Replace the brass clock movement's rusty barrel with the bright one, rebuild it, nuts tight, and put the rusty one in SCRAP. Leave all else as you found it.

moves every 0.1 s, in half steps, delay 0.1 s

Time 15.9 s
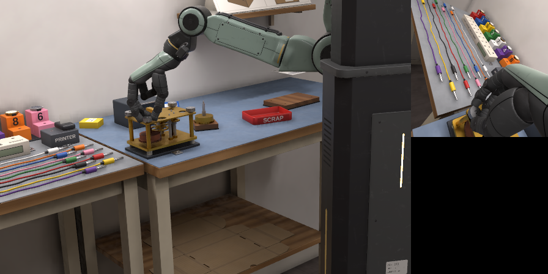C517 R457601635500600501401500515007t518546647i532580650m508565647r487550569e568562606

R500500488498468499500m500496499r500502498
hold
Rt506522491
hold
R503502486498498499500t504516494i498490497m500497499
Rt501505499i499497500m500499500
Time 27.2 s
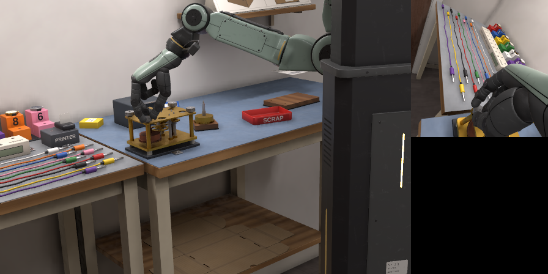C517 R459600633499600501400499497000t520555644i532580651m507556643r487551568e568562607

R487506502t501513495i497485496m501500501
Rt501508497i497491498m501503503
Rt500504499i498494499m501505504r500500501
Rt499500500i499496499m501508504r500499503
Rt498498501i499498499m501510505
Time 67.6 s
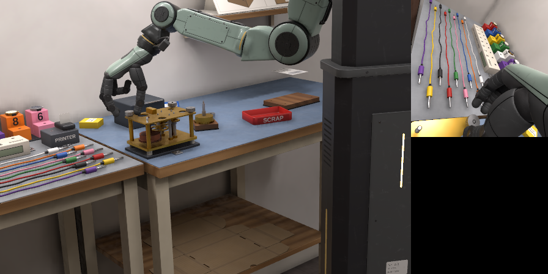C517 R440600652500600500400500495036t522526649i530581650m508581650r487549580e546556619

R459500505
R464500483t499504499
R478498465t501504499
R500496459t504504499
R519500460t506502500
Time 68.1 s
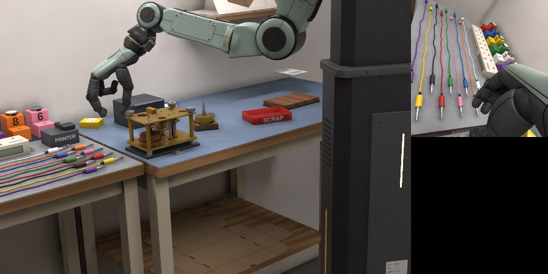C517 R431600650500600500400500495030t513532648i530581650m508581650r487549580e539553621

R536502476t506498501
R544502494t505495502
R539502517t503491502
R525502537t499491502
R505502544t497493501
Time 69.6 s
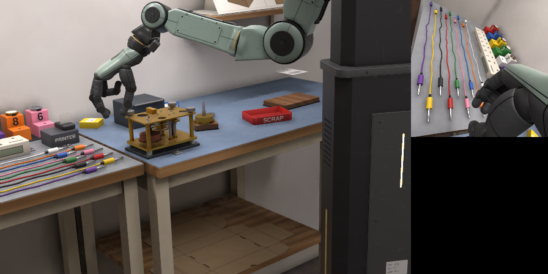C517 R436600645500600500400500494024t521538647i530581650m508581650r487549580e543555618

R529502534t499492502
R517502527t496492501
Rt492495501
Rt493498500
Rt496500500
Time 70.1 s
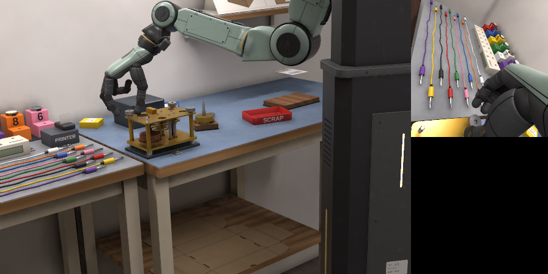C517 R441600650500600500400500495035t520527649i530581650m508581650r487549580e547556618

R499500502t500503499
R491500516
R481500526
R466500520t500504499
R459500505
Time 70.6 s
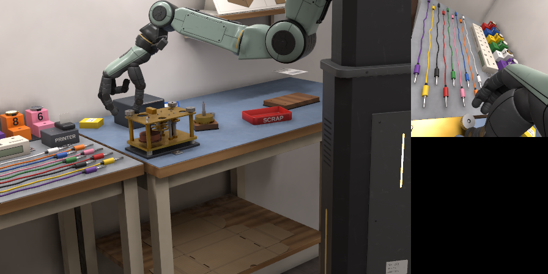C517 R438600654500600500400500495036t519526649i530581650m508581650r487549580e544555620

R462498482t501507499
R477498462t503507500
R499498456
R519500460t505502500
R534500480t502499500
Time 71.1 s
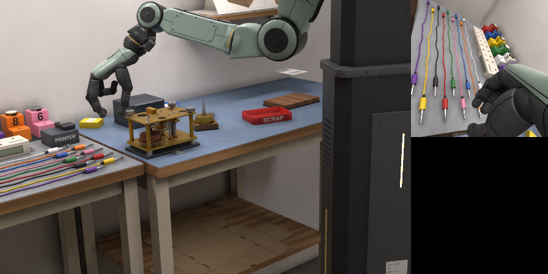C517 R432600647500600500400500495027t520535648i530581650m508581650r487549580e540554620

R540500497t501497500
R535500519t499495501
R522502535t497493501
R502502542t495493501
R482500540t492496500
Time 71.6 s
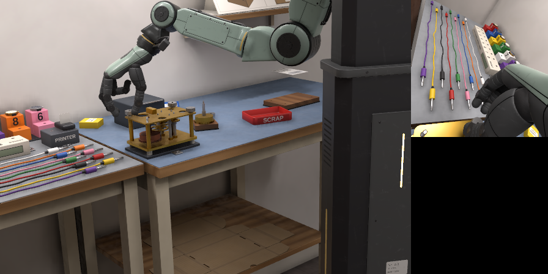C517 R440600649500600500400500495032t525530649i530581650m508581650r487549580e546556618

R465500526t493501500
R458498506t495504499
R465498481t499503500
R479498463t501503500
R500498459t504501500
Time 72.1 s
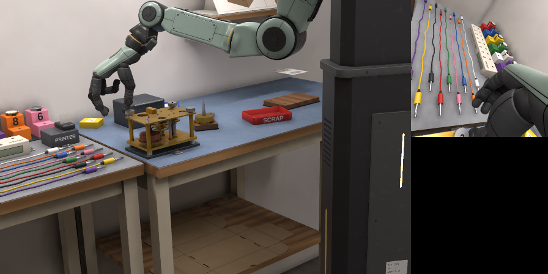C517 R432600652500600500400500495032t514530648i530581650m508581650r487549580e539553622

R520502463t506499500
R536502481t504497501
R542502498t502495501
R534500521t500496501
R522500535t499497500
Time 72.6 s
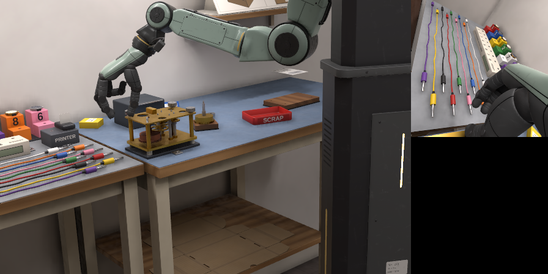C517 R439600646500600500400500495031t522531649i530581650m508581650r487549580e545556617

R501500539t498499500
R481500535t497501500
R466500520t498502500
R461500501t499504499
R467500482t501504499
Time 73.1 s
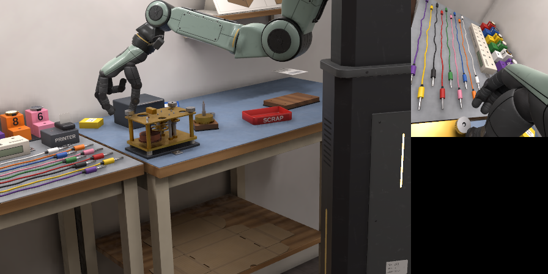C517 R435600654500600500400500495034t518528649i530581650m508581650r487549580e542554621

R479500463
R500500459t503501500
R520500463
R536500481t502497501
R542502498
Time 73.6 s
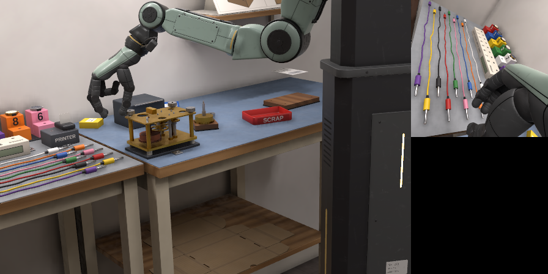C517 R434600646500600500400500495028t521534648i530581650m508581650r487549580e541554619

R535500519t499496501
R523500533t498496501
R518502526
R518504510t498501500i500497500m500499501
R513502501500494500500t499502499i500494499m501496500
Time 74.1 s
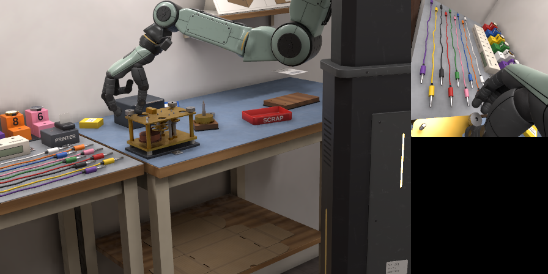C517 R442600650500600500400500495034t520529649i530581650m508581650r487549580e547557618

R504498500500488500500i500494500m500495500
R500498500500484500500i500495500m500494500
R499500502500480500500i500495500m500495500
R499502502500474500500i500494500m500495500
R499500502500470500500i500499500m500494500
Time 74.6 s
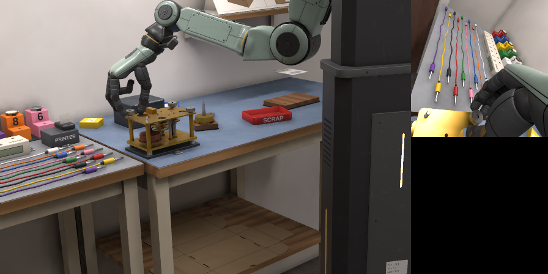C517 R443600650500600500402500480024t520531648i531574650m508574650r487549580e547556620

R502500501500468500500i500498499m500499499
R504500502500470500500t500506499i499496498m500498498r500500499
R502500501500482500500t501515497i499491497m500494497r500500496
R502500501t502523494i498487496m499489495
Rt502520494i498487496r500500496
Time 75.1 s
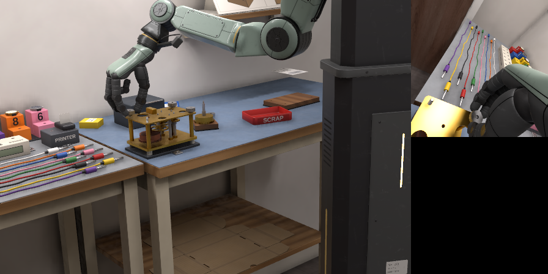C517 R443600650499600500409499458015t520537647i531572650m508571649r487549577e542554624

Rt502520493i497485495m499489495r500500497
R502500501501496498500t501518494m500489496r500500497
R502500501501468498500t501516495m500490496r500501497
R502500501498438499500t501515496i498486496r500501497
R501488503498450499500t501514496m500491497r500501497
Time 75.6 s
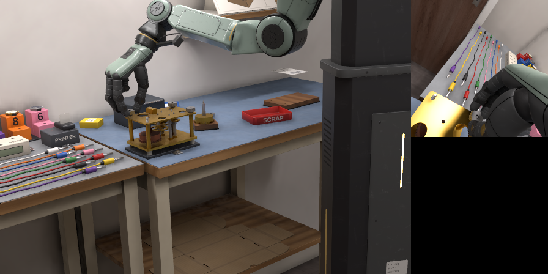C517 R443600650499600501418500443013t520538647i531572650m508570649r487549572e540552626

R501474503r500501497
R504476502i497488496m500492497r500501497
R504486500500500500500r500501498
Rt500511497i498491497m499495498r500501498
Rt500510497i498492497m499496498
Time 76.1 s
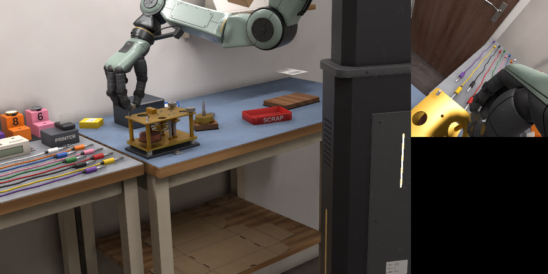C517 R443596650500600500428500431014t520537648i531570650m508569650r487551568e534549630

hold
R498500499
R503496506
R513488530500506500500
R525486559500512500500
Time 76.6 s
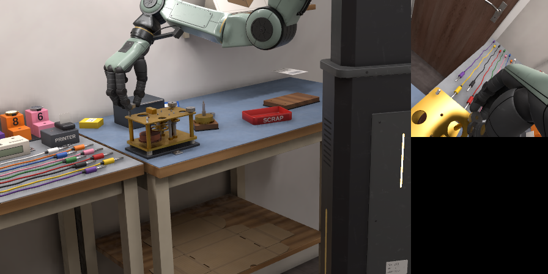C517 R444596652500600500427500431014t520536648i531570650m508569649r487551567e534549630

R540490590500516500500
R549496614500524500500
R554500623500534500500
R556506622501544498500t500513497i498491497m500495498
R557514620501556498500t500515495i498490496m500495497
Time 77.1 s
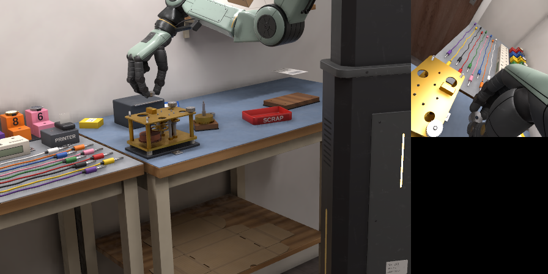C517 R456594680499600499413499451014t520536648i531570650m508569649r487551567e540548639

R558524619501564498500t500516495i498489496m500494497
R559534617503566499500
R559542617503560499500
R557550613503544499500
R552554606503528499500
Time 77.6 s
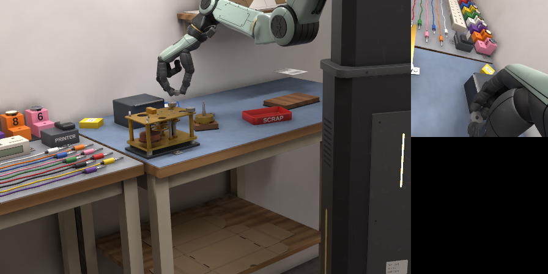C517 R472603712500600499400500505014t519536648i531570650m508569649r487551567e549549644

R543550592503514499500
R536546579
R530540566
R525536555
R518532542
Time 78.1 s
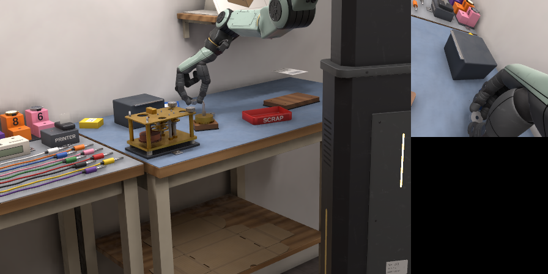C517 R483616735500600499401500514014t519536648i531570650m508569649r487551567e550541659

R512528525
R505526512
R502524505
R500520500
R500510500t501514497i498490497m500495498
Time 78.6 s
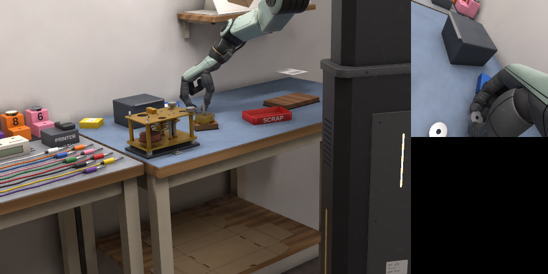C517 R485623740500600500401500514014t519536648i531570650m508569649r487551567e548533669

Rt501510498i498492498m500497499
Rt501512497i498492497m500496498
Rt502515496i498491497m500495498
Rt501509498i499494498m500497499
Rt500501500i500499500m500499500
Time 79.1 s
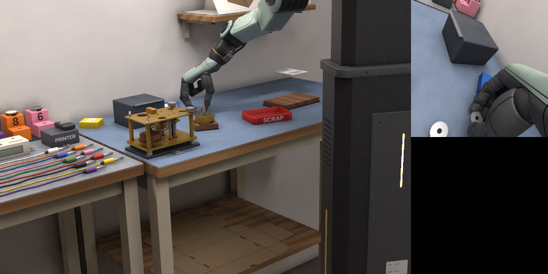C517 R485624740500600500401500514014t519536648i531570650m508569649r487551567e548532669

Rt500499500i500501500m500501500
hold
Rt500500499i500501500m500501500
Rt500499500i500502500m500502500
Rt500497500i500506500m500505500
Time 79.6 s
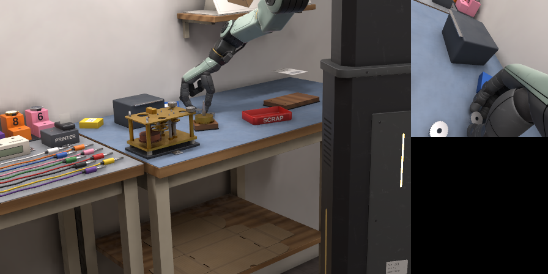C517 R485624740500600500401500514018t519533648i531570650m508570650r487551567e548532669

Rt501493500i500513500m500511500r500498505
Rt501489500i500519500m500513500r500497507
Rt501487500i500520499m500512500r500497508
R500494500t500494500i499515499r500499507
R500478500t500500501i500509499r500500505
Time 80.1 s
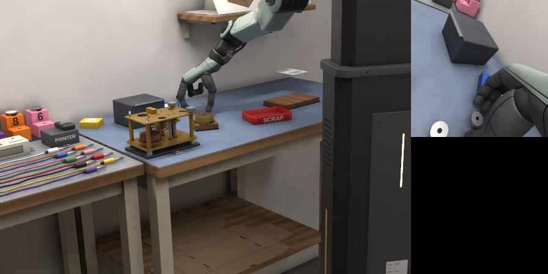C517 R485624740500600500401500514049t520520648i530592649m508586650r487548575e548532669

R496464498500502500500t500508500i500498500m500496500r500500504
R488458493500510500500i501490501r500500502
R481458485500518500500t500506500i500489501
R477460476500526500500t500503500i500491501
R476462469500530500500t500502500i500497500
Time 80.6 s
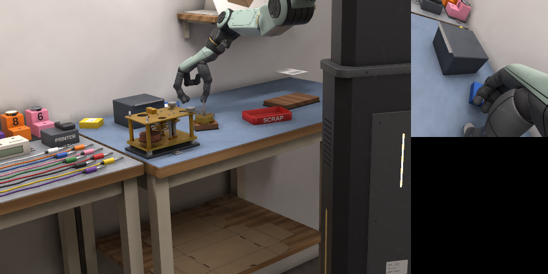C517 R482614738500600500403500524038t520528649i531586650m508583649r487548580e550539661

R479466459500530500500t499500500i500501500
R483470447500530500500t500507498i500498499m500496499r500501498
R485472439500532500500t500501500i500498500m500500501r500501500
R485472423500536500500t501505500i500497500m500498500r500500499
R485472410500540500500t500497501i500501501m500502501r500500501
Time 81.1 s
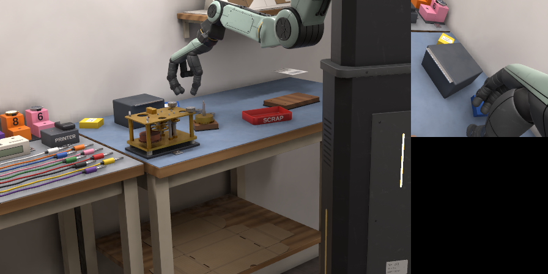C517 R477605724500600500415500552031t519532648i531583649m508581650r487549579e552551643

R486472401500542500500i500500501m500501500
R487470399500542500500r500500501
R489472396498542499500t500499500i500499500
R488474393498544499500
R487478395498544499500
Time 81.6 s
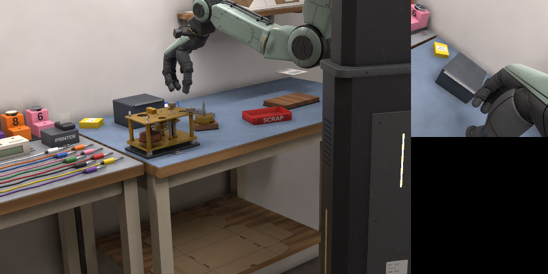C517 R474596697499600501442499582034t519530649i531583650m508582650r487549580e558559621

R487480395498546499500
R487488404498546499500
R487506429496540498500
R488522455496530498500t500501500i500499500m500499500
R492530477499518497500
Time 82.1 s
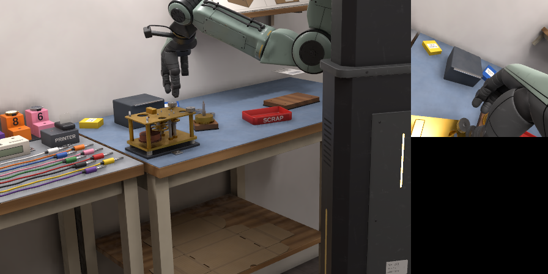C517 R470594672499600501480499598033t519530648i531582650m508582650r487549580e558560611

R498530492499508497500
R501528498498502499500
R500524500t500502500i500496500m500497500
Rt500504500i500494500m500495500
R500502500t500504500i500494500m500495500
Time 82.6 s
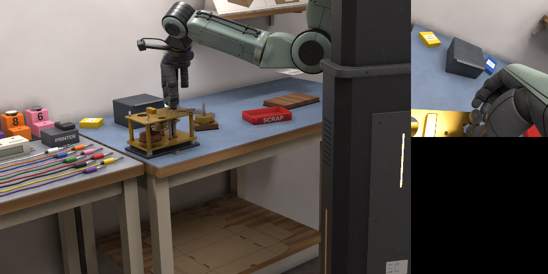C517 R470601670500600500486500599029t519531648i531579650m508580650r487549580e557560611

Rt500504500i500494500m500495500
Rt500504500i500498499m500495500
Rt500504500i500499499m500495500
Rt500504500m500495500
Rt500504500m500500499
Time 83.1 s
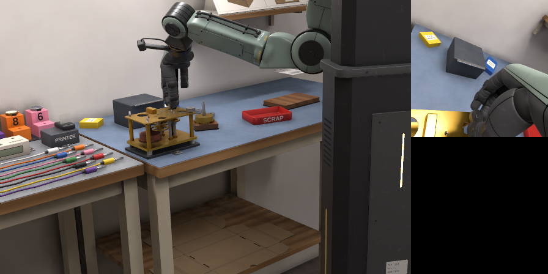C517 R470601671500600500486500599018t520537649i531575650m508573651r487549580e557560611

Rt500505500m500500499
Rt500503499i500498499m500496498
Rt501512496i499493498m500491497r500500498
Rt502520493i498489497m499487495r500500496
Rt502524491i498488496m499486494
Rm499487495r500500497
Rr500500497
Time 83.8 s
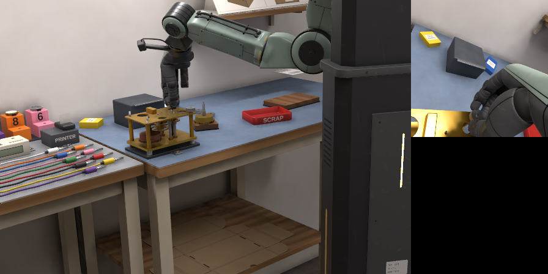C517 R470601670500600500486500599012t520541648i531574649m508571649r487549576e557560611

Rr500500497
Rr500501497
R500500500500490500500m500488495r500501497
R500500500500462500500
R500500500500440500500r500501497
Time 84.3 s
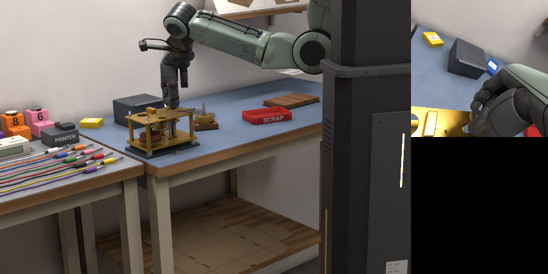C517 R470601670500600500479500598012t520541648i531573649m508570650r487550571e558560611

R500500500499436502500
R498500499499438502500
R498500499500440500500i498488496r500501498
R498500499500440500500
R498500499499440502500
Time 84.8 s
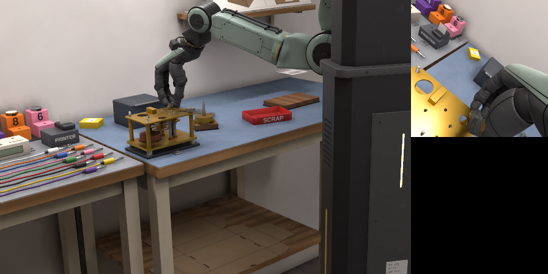C517 R470601671501600500428501569012t522541648i531573649m508570650r487551568e566562610

R498500499499442502500
R498500499500440500500
R498500499500438500500t499522492
R498500499500436500500
R498500499500438500500
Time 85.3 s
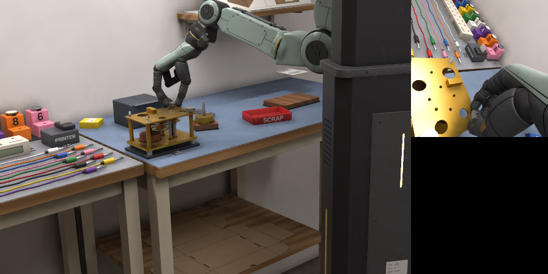C517 R470601671500600500402500518012t521541648i531573649m508570650r487551567e565561614

R499500497499462502500
R501500498
R501500498498498499500
hold
hold
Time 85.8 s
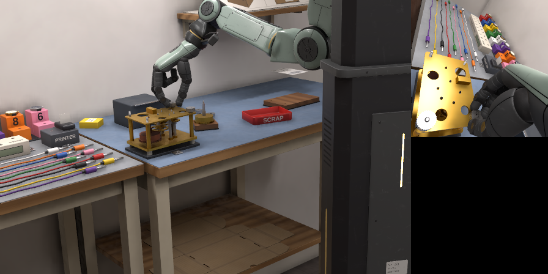C517 R470601671499600500400499495012t521540648i531573649m508570650r487551567e561560619

Rt499518494i498492498m500492497
R501500498501500498500t499506498i499497499m500497499
Rt500499500i500500499m500500499
R499500497i500500499m500500499
R492500498i500501500m500501500
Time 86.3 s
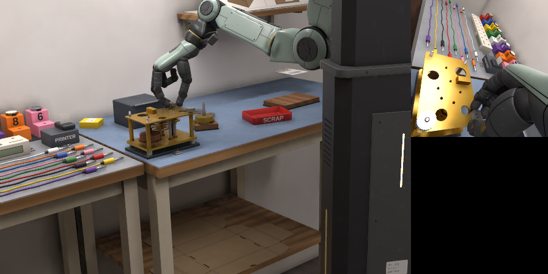C517 R470601671500600500400500495015t521539648i531574649m508571650r487551567e561560619

R484498496t500500499
R486498497t500499499i500503500m500503500
R491498500t500497499i500507500m500509500r500499504
Rt500498499m500509500r500498506
Ri500504501r500499507
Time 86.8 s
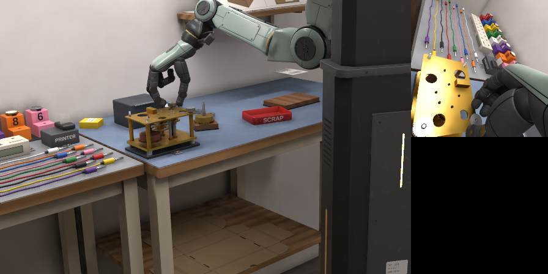C517 R468601671500600500400500495029t520530649i531579649m508577650r487551569e559559620

R496498503r500499507
R491498516r500499506
R480500528t500502500r500499504
R468500521t499504500
R459500505t499506500r500500501
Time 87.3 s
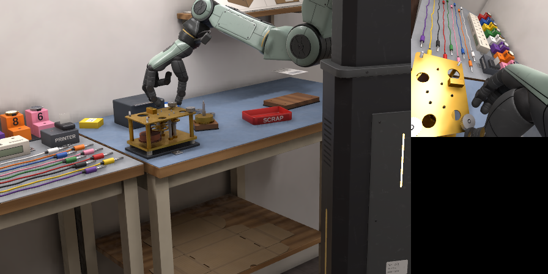C517 R465601674500600500400500495037t520525649i531582650m508581650r487549579e557558622

R464500483t500508500
R476500464t502508500
R499500456t504506500
R519500460t505502500
R534500480t503499500
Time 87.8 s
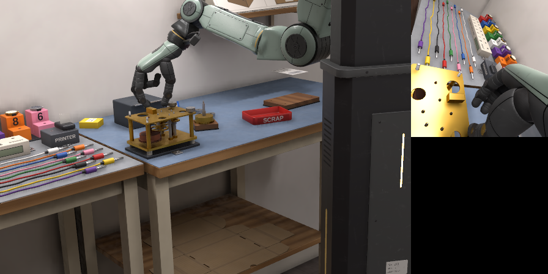C517 R459600668500600500400500494026t519536648i531582650m508581650r487549579e554558622

R541502500t501496500
R534500521t499495500
R522502535t497492501
R502500542t494493501
R482498541t493496500
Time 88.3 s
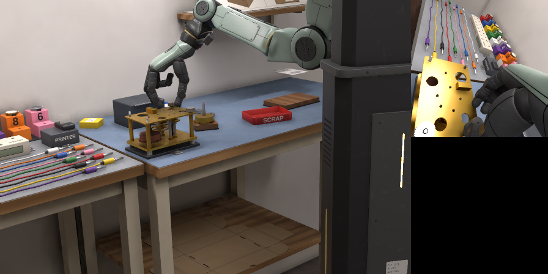C517 R467601670500600500400500495033t524530649i531582650m508581650r487549579e559559619

R466500525t493501500
R457500504500500500500t496503499
R465500481t499503500
R478498465t501504500
R500498459t503504500
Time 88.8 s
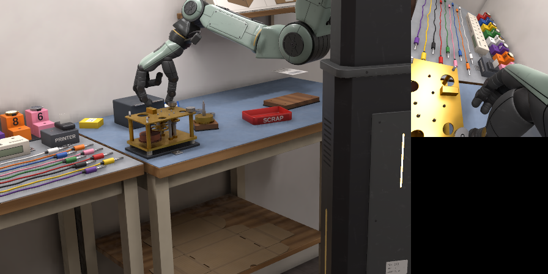C517 R459600673500600500400500495034t513528649i531582650m508581650r487549579e553557624

R519500460t506502500
R536502476t507498501
R543502496t506494501
R540502519t503491502
R526502535t499491501
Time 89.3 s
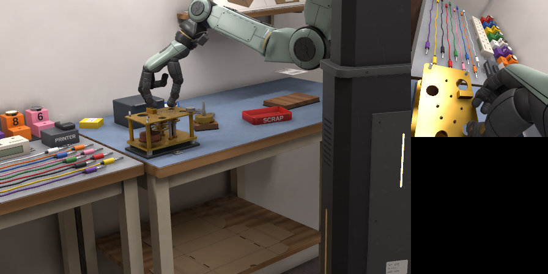C517 R465600667500600500400500495026t523536648i531582650m508581650r487549579e559559619

R504500543t497492501
R484500541t495495500
R468500526t494500500
R459498505t495504500
R465498481t498505500
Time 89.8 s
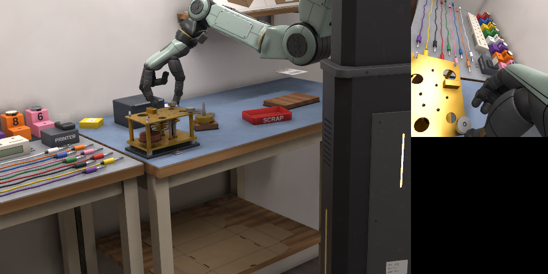C517 R462600675500600500400500495039t518523649i531582650m508581650r487549579e555558624

R478498465t501508499
R498500458t504507499
R520502459t508505500
R537502475t508499501
R544502494t506496501
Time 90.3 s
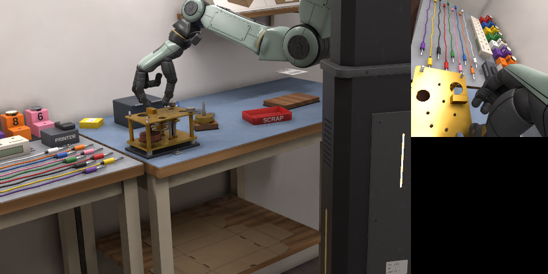C517 R460600667500600500400500494026t518537647i531582650m508581650r487549579e555558621

R540502519t503493501
R527502533t499493501
R512500527t497495501
Rt495497501
Rt495499500
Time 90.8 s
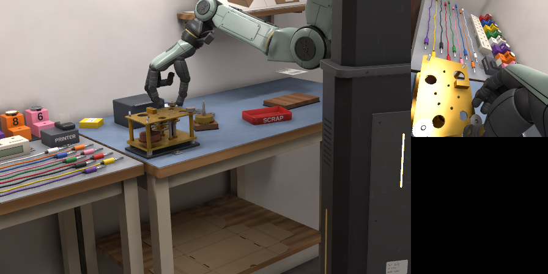C517 R468600671500600500400500495034t523528649i531582650m508581650r487549579e559559620

Rt496501500
R499500502
R490500515t500502500
R479500525t501502499
R467500518t501504499
